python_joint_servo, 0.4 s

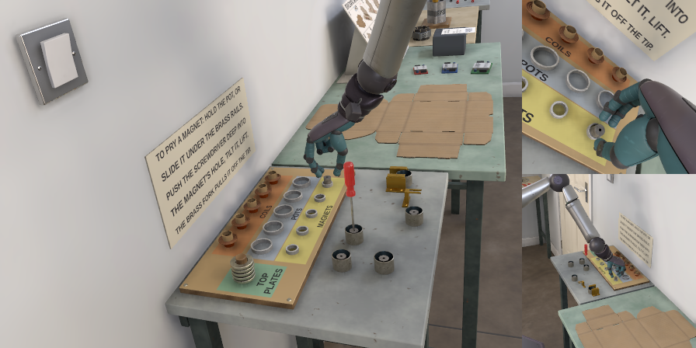R joints 6 68 -25 84 -73 -33 68, 634 -167 37, 0 0 -100, 100 9 0, 23, tips 15 28 124, 24 66 126, 6 66 125, -10 41 61, -22 40 55. Torso joints 788. Base. Camera 242 773 554, 46 -77 -44, -88 -44 -15
arm.servo_j([0.101, 1.183, -0.434, 1.467, -1.270, -0.568, 1.185])
arm.gripper.move(0.023)
arm.move_thumb(0.015, 0.028, 0.124)
arm.move_index(0.024, 0.066, 0.126)
arm.move_middle(0.006, 0.066, 0.125)
arm.move_ring(-0.010, 0.041, 0.061)
arm.move_little(-0.022, 0.040, 0.055)
torso.move(0.788)
base.move(0.000, 0.000, 0.000)

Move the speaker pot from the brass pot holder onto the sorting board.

arm.servo_j([0.160, 1.049, -0.478, 1.729, -1.195, -0.685, 0.960])
arm.gripper.move(0.044)
arm.move_thumb(0.015, 0.017, 0.124)
arm.move_index(0.023, 0.076, 0.126)
arm.move_middle(0.006, 0.076, 0.125)
arm.move_ring(-0.010, 0.041, 0.065)
arm.move_little(-0.021, 0.039, 0.059)
